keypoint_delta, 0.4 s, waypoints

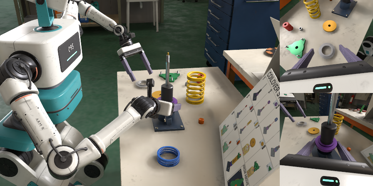R 101 595 1039, 40 42 81, 90 0 -44, 89. L 0 616 1381, 43 79 -44, -72 0 -69, 112. Base. Camera 670, -1 46 89, 100 2 0

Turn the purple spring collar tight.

R520500545505501498496500501 L500500500 B500500500
